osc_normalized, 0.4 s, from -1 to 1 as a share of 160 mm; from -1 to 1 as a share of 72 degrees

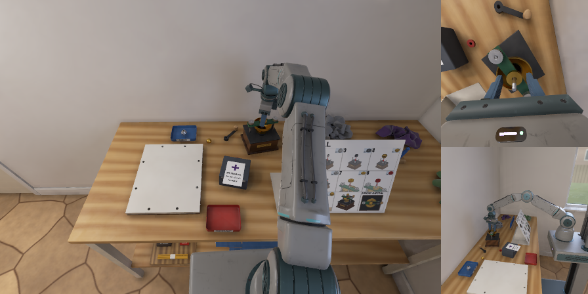R 724 -89 156, 0 1 -100, 93 -36 0, 50. Base. Head -3 49. Camera 2 146 799, 66 -3 -75, -5 -100 0

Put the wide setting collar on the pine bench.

[0.001, 0.000, 0.043, 0.000, 0.000, 0.000, 1.00, 0.000, 0.000, 0.000, 0.000, 0.000]
